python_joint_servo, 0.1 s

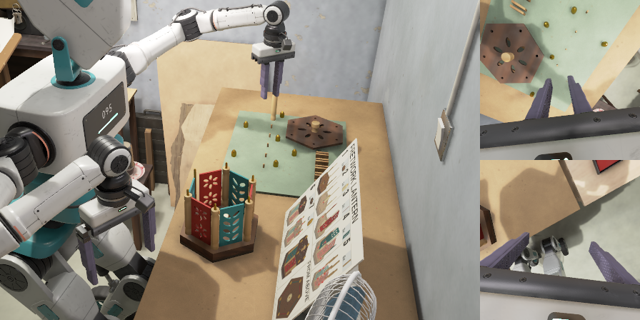R joints 99 74 -75 129 -72 107 -91, 319 -299 147, 0 0 -100, -50 -87 0, 128. L joints 115 71 -98 80 96 -107 -35, 447 493 170, 0 -1 -100, -71 -71 1, 33. Torso joints 268. Base. Camera 735 -1008 948, -20 80 -56, 96 27 4
right.servo_j([1.729, 1.287, -1.302, 2.259, -1.261, 1.860, -1.596])
right.gripper.move(0.128)
left.servo_j([2.000, 1.232, -1.705, 1.404, 1.680, -1.863, -0.606])
left.gripper.move(0.033)
torso.move(0.268)
base.move(0.000, 0.000, 0.000)

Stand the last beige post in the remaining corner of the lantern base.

left.servo_j([1.979, 1.240, -1.694, 1.242, 1.613, -1.865, -0.855])
